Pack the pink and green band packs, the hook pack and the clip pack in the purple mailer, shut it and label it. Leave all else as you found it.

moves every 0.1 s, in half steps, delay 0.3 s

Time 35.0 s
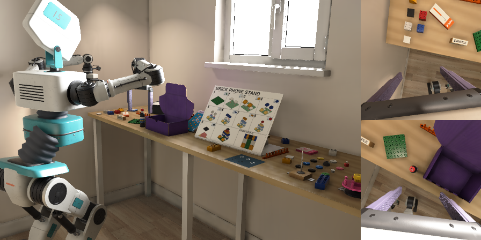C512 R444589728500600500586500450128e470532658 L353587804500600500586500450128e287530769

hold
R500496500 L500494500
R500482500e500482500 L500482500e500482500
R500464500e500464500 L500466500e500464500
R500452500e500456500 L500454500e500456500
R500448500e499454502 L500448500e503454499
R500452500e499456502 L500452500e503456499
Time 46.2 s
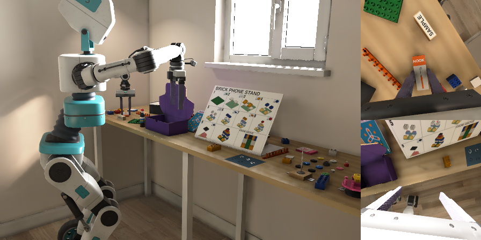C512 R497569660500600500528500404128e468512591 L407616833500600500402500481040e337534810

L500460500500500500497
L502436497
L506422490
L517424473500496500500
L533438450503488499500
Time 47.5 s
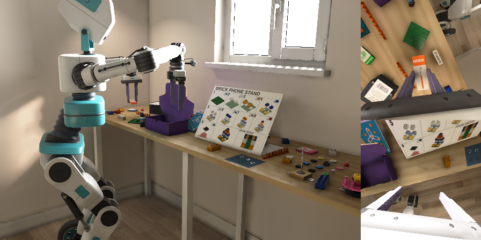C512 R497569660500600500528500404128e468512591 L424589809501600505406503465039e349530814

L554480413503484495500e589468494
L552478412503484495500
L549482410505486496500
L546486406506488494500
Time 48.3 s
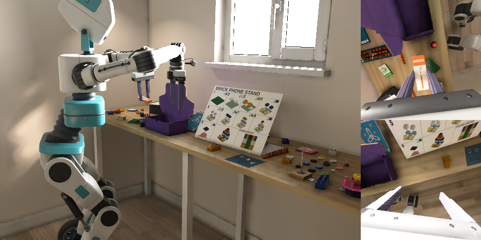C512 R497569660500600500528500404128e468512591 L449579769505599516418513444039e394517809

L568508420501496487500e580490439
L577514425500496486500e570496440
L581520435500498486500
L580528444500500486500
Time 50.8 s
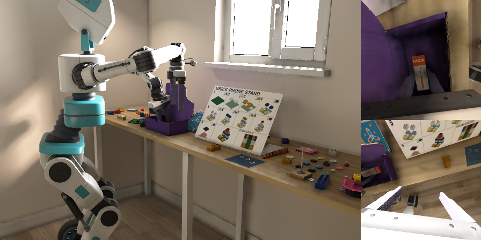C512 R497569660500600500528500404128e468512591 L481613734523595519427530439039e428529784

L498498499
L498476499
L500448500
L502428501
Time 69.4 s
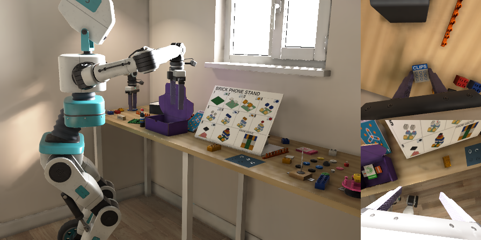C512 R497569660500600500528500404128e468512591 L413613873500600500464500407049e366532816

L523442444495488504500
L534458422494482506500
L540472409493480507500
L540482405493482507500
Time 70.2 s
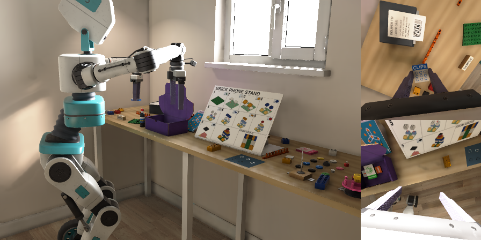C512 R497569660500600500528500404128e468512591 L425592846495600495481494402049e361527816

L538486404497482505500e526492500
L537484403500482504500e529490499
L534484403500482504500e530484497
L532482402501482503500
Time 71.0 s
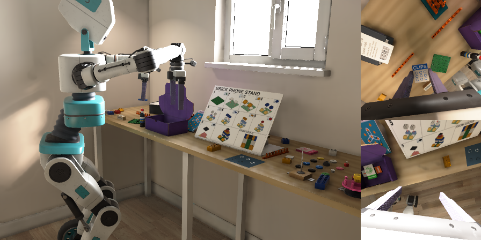C512 R497569660500600500528500404128e468512591 L440585806490599493508494400049e371522815

L525482403504482498500e549476486
L528484402504482498500e558468479
L531486401504480498500
L536490404504478498500
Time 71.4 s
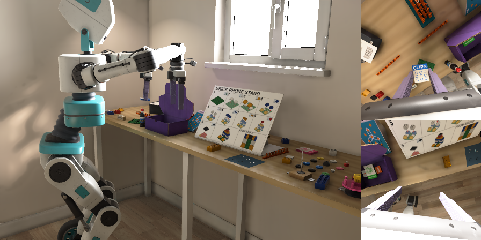C512 R497569660500600500528500404128e468512591 L447581782491600497523499403049e383518813

L542496406503478495500
L548502407503478495500
L554508413503476495500e573480451
L561514418501476494500e571484445
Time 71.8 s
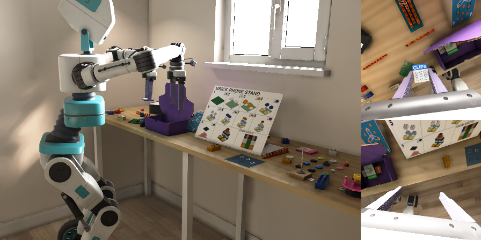C512 R497569660500600500528500404128e468512591 L455579761494600500538502407049e399512806

L566518421500476493500e572496441
L568528429499476494500e566506442
L565538437499476494500e558512444
L550546453499482494500
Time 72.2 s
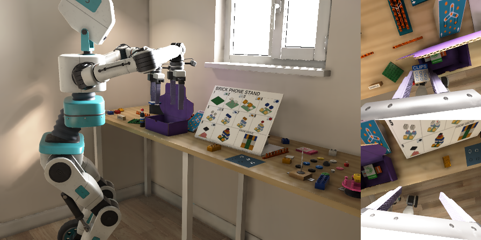C512 R497569660500600500528500404128e468512591 L468581742497600501554502416049e415509794

L526548476
L509536496
L502518501
hold
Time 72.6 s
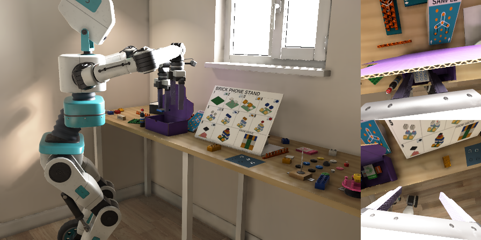C512 R497569660500600500528500404128e468512591 L478591732499600501564501423049e425513784

hold
hold
L499526502
L500552500
L500564500
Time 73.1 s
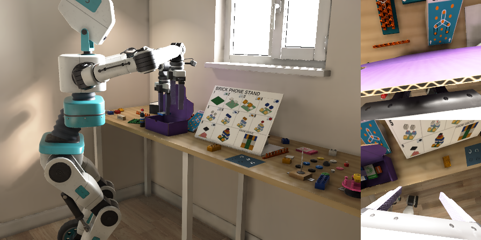C512 R497569660500600500528500404128e468512591 L478593732500600500564500423049e426514784

L500560500e506522499
L500546500
L500530500
L500516500
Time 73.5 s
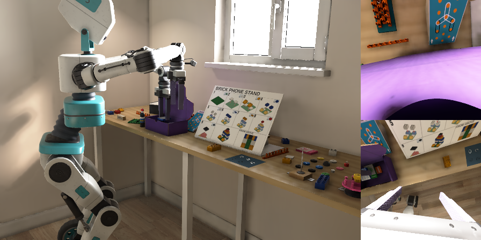C512 R497569660500600500528500404128e468512591 L478604732500600500564500423049e427520784

hold
hold
L500500500500500500511
hold
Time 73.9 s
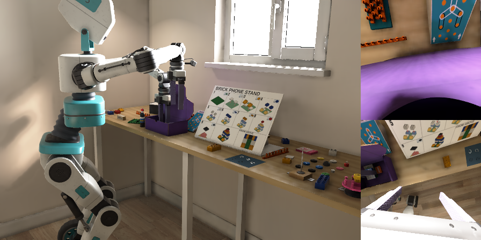C512 R497569660500600500528500404128e468512591 L478609732500600500564500423049e428522784

hold
hold
L500488500
L500464500
L500440500
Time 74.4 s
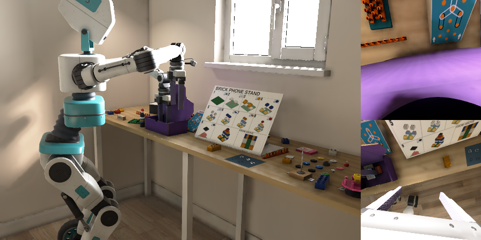C512 R497569660500600500528500404128e468512591 L478609732500600500564500423060e428522784

L500426500
L496420502
L490418505e482456506
L474426515500506500500
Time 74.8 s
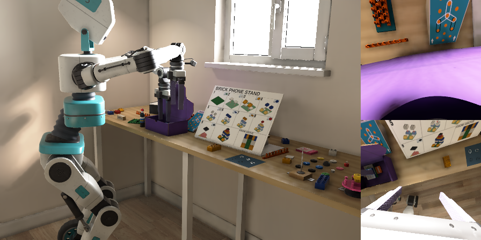C512 R497569660500600500528500404128e468512591 L478600732500600500564500423060e427518784

L452440529500514500500
L433456541500522500500
L422468546501524503500
L417476547501524503500
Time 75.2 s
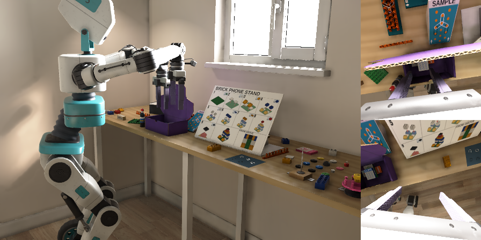C512 R497569660500600500528500404128e468512591 L472582735501600500560500420060e420509789

L414478548499524502500e422496553
L416478549501524503500
L419478547502524501500
L430482541502520501500
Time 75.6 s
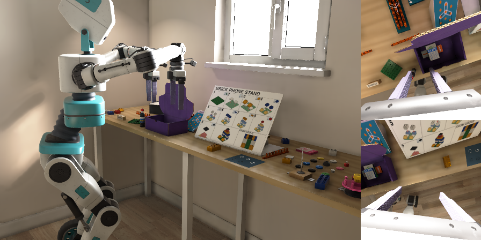C512 R497569660500600500528500404128e468512591 L457576744501600500546499411060e408508799

L445486532501516503500
L465492518501510503500
L486498508
hold
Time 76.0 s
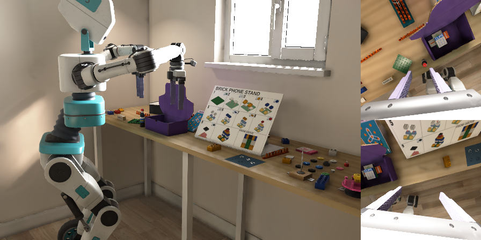C512 R497569660500600500528500404128e468512591 L441572754501600500531500405060e391509808

hold
L500500500
hold
B500500496
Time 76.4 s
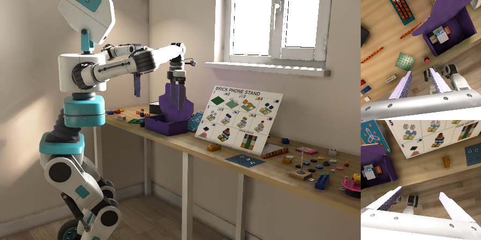C512 R497569660500600500528500404128e468512591 L437571755500600500528500404060e387510810

B500500489
B500500481
B500500473
L501500498 B500500465
R499500497 L501500498500502500500 B500500457
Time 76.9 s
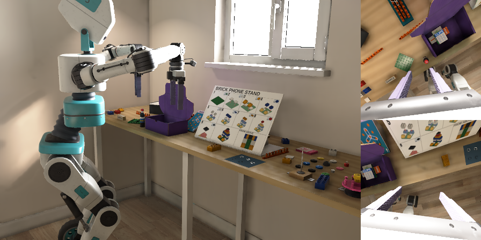C512 R496569657500600500526500403128e467512590 L439571754500600500526500404060e389510810

B500500451
B500500445
B500500439
B500500434
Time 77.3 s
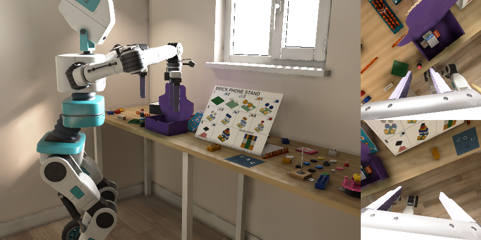C512 R493569642500600500515500401128e457512580 L448571745500600500514500401060e402510807

L501500498 B500500429
B500500425
R499500497 B500500422
B500500421
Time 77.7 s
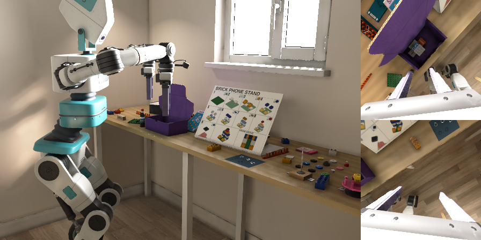C512 R484569620500600500496500400128e438512566 L459571729500600500495500400060e426510799

B500500419
B500500418
B500500417
B500500418
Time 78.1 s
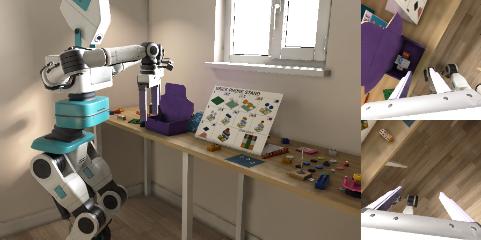C512 R467569594500600500472500404128e410512553 L469571706500600500472500404060e453510783

B500500420
B500500423
B500500426
B500500430
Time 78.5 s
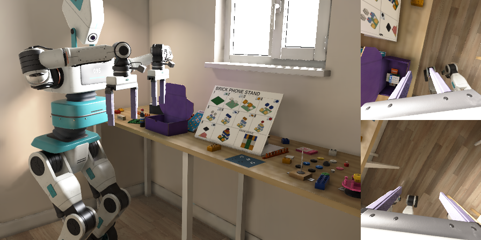C512 R444569572500600500449500414128e377512547 L474571681500600500448500414060e477510758

B500500434
R502500501 B500500439
B500500445
B500500451
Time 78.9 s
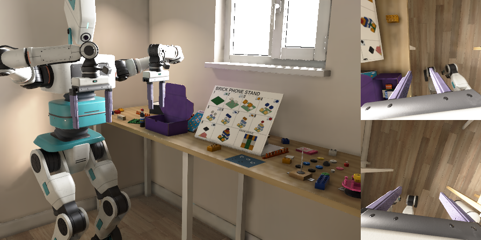C512 R419569559500600500431500427128e348512549 L472571658500600500431500428060e493510732

B500500458
B500500466
R502500501 L501500503 B500500473
B500500481
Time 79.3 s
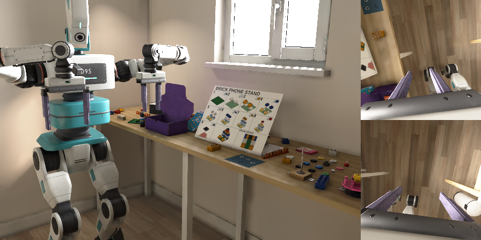C512 R397569552500600500419500441128e323512556 L467571640500600500419500441060e501510706

B500500489
R502500501
B504500500
B510500501
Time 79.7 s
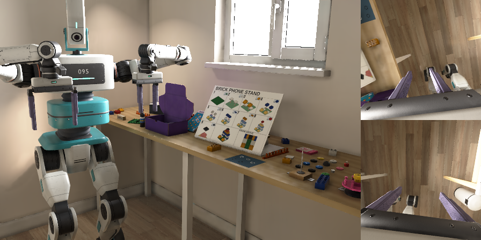C512 R389569551500600500416500446128e315512559 L464571635500600500416500446060e503510699

B517500501
B523500502
B529500503
B535500504
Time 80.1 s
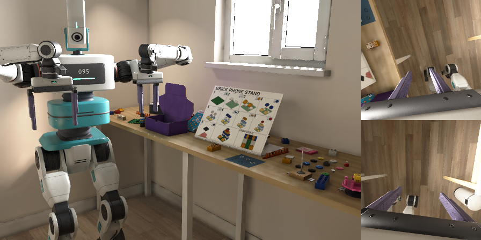C512 R392569548500600500416500446128e318512556 L467571632501600500416500446060e505510696

B541500504
B546500504
B550500505
B554500505
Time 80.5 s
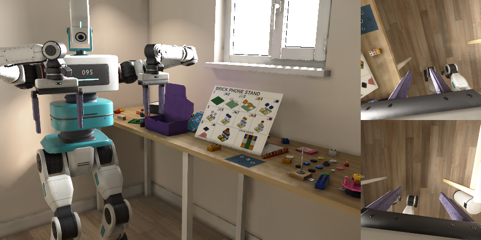C512 R401569535500600500417500445128e327512543 L475571620501600500416500445060e513510685

B558501506
B562501506
B565500506
B568500507
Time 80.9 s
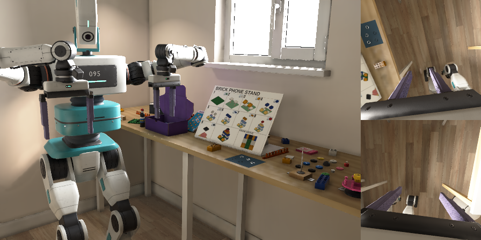C512 R414569519500600500417500444128e338512528 L487571604500600500417500444060e522510672

B570500507
B571501507
B572501507
B573501507
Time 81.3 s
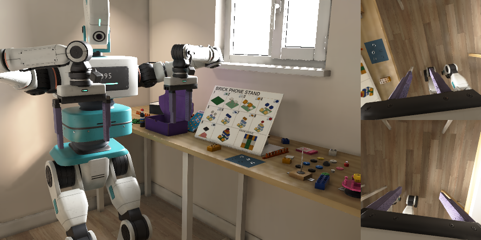C512 R436569492500600500419500442128e362512497 L507571580500600500418500442060e542510645

B572500507
B571500507
B570500507
B569501507
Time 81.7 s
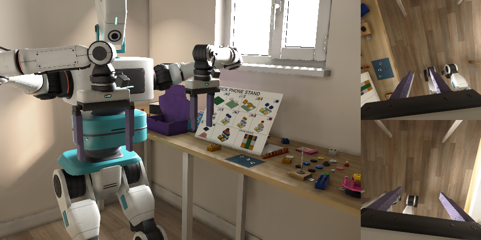C512 R458569467500600500420500440128e383512470 L526571556500600500420500441060e560510623

B566501507
B563500506
B560500506
B556500505
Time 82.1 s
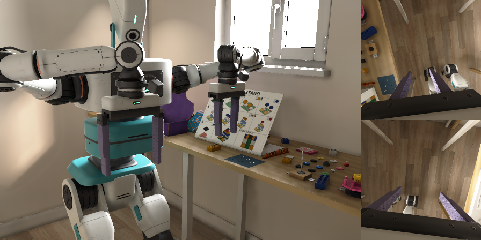C512 R476569446500600500421500439128e399512451 L543571536500600500421500439060e574510606

L502500501 B552500505
B547500505
B542500504
B536500503
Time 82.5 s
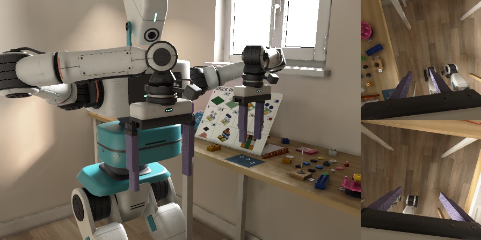C512 R496569424500600500422500437128e422512425 L562571516500600500422500438060e593510584

B531500503
B525500503
B519500502
B512501501
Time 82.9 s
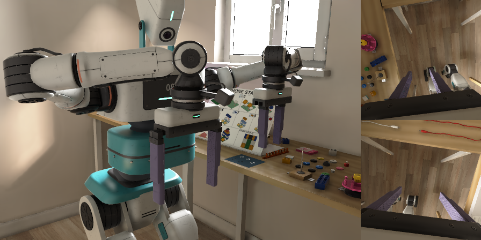C512 R508569412500600500423500436128e433512412 L572571504500600500423500437060e603510572

B506500500
hold
hold
hold
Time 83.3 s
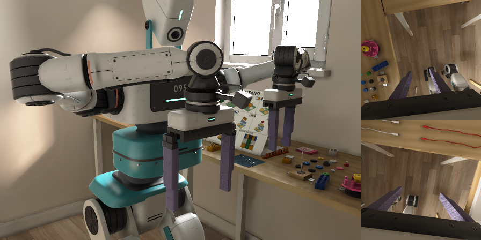C512 R512569408500600500423500436128e438512407 L577571500500600500423500436060e606510568

hold
hold
L503500502500498500515
L519500519498488503500
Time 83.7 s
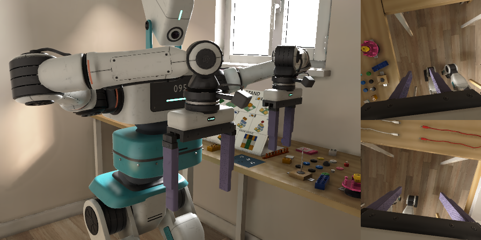C512 R512569408500600500423500436128e438512407 L576571500500600500423500437060e606510568

L539500536496476507500
L556500554494464510500
L568500565492456514500
L573500569492452514500
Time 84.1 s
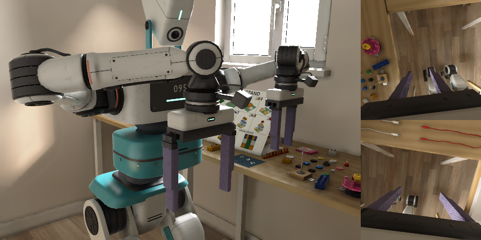C512 R512569408500600500423500436128e438512407 L580571504498600498429497430070e606513576

L573500571494450513500
L573498571497450512500
L572498570498448511500
L570500569499448509500
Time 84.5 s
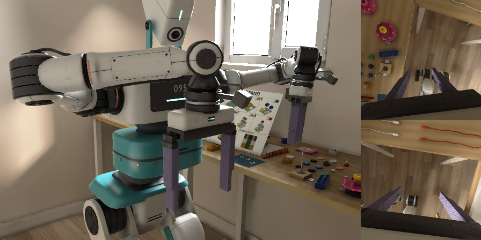C512 R512569408500600500423500436128e438512407 L594571517490599491454487412075e601522593

L568500568499448509500
L565502566500446507500
L562504567501446506500e473528525
L560506566502446504500
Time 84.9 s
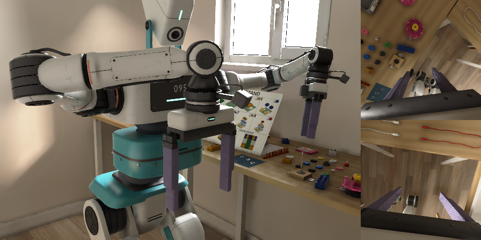C512 R512569408500600500423500436128e438512407 L609571532487598484493482402075e593531607

L558510566502448504500
L555514571505448503500
L553516573508446503500
L551522574510446504500
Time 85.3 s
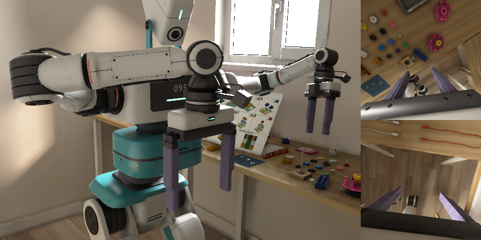C512 R512569408500600500423500436128e438512407 L623572547490597479534483407075e587536614

L547526576510448504500
L543528579512448503500
L539530581514448504500
L535532583515450502500
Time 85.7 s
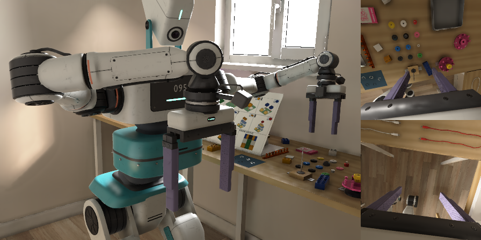C512 R512569408500600500423500436128e438512407 L635577565495598481572490431075e582539618

L534532585517450503500
L529530586517450503500
L523528587518450504500
L518524589520450503500
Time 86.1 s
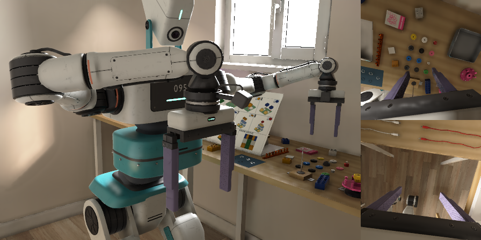C512 R512569408500600500423500436128e438512407 L642583581497599489591498459075e580539620

L516520588520450503500
L509514588521450504500
L505508588521450504500
L501504585521450501500
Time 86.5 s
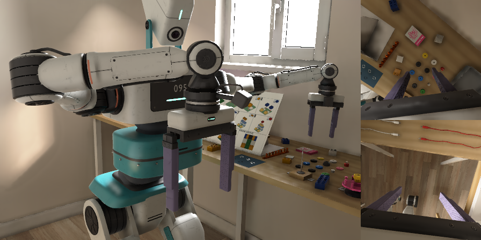C512 R512569408500600500423500436128e438512407 L648589603495600503600505501075e580537620

L501504583521452501500
L499510574521452501500
L498520560519456500500
L499542544512474500500e506506494
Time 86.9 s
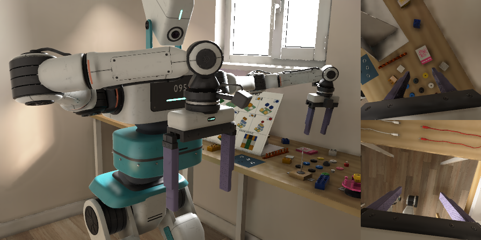C512 R512569408500600500423500436128e438512407 L648590620490599513594504535075e581536620

L500558531504492500500
L500560514
L500552504
L500530500
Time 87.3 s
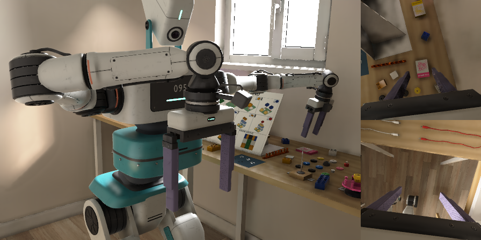C512 R512569408500600500423500436128e438512407 L648597632485597521581500558075e583535618

hold
hold
hold
L499518502500498500491
